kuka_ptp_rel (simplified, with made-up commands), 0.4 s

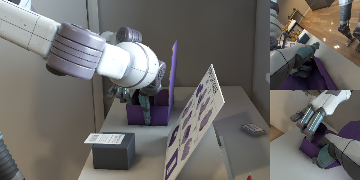R joints 85 25 -100 93 87 -39 -28, 587 125 29, 1 0 -100, -2 100 0, 5, tips 21 48 152, 30 74 154, 6 72 154. L joints 28 40 -20 118 68 -88 -67, 522 199 88, 24 8 -97, 18 98 13, 0, tips 83 -118 98, 34 -100 130, 7 -105 142. Torso joints 533. Base. Camera 671 -1274 543, -9 96 -27, 100 8 -4

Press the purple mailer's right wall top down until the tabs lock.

R: PTP_REL {A1 0.38, A2 -0.58, A3 -0.90, A4 -0.01, A5 -2.25, A6 -0.40, A7 3.80}
R: GRIP(0.0)
L: PTP_REL {A1 0.14, A2 0.47, A3 2.03, A4 1.60, A5 2.58, A6 -0.39, A7 1.31}
L: SET_middle({middle_x -2.4, middle_y 0.5, middle_z -5.3})
SET_torso({t1 1.3})
